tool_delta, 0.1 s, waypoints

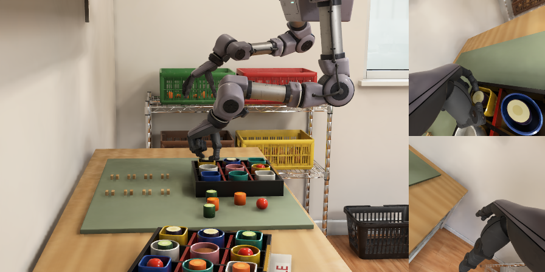R -13 288 2244, 0 100 0, -100 0 -7, 96, tips 15 -12 123, 26 105 124, 5 106 125, -16 106 122, -40 102 103. L 4 412 1666, 0 100 0, 76 0 -65, 15, tips 15 -25 109, 22 -64 110, 5 -45 63, -12 -42 56, -28 -40 51. Base. Camera 478, 0 20 98, 100 0 0

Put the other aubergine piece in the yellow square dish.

R500501500 L500500499500501500503t500502500i500498500m500501501r500500500l500500500 B500500500
